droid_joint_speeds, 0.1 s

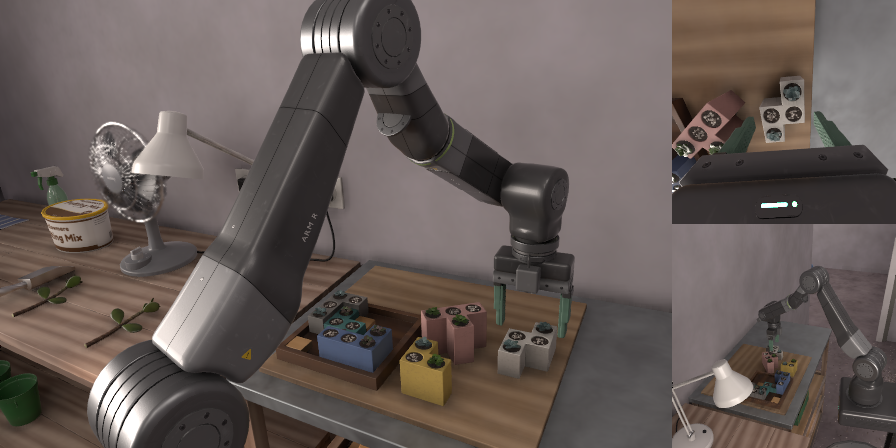R joints 24 49 74 0 57 -17, 554 -291 87, 0 0 -100, -12 -99 0, 85. Torso joints 480. Camera -231 -343 567, 84 41 -36, 41 -91 -9

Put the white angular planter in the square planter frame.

[-0.01, -0.01, 0.01, 0.00, -0.01, 0.01, 0.23, 0.000]
